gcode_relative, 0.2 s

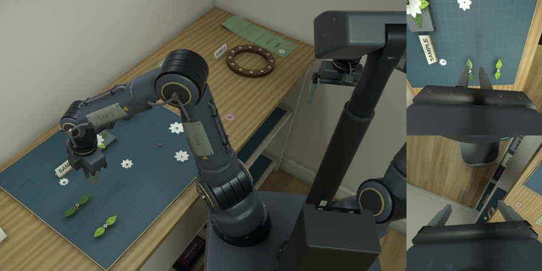R 366 -89 1110, 0 0 -100, 0 100 0, 110. L 107 566 970, 0 0 -100, -62 -78 0, 23. Base. Camera -599 264 1930, 69 1 -73, 8 -99 6

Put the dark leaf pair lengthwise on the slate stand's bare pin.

T2 G91 G1 X-12.3 Y14.8 Z-10.9 A-0.3 B0.0 C5.3 S22.5
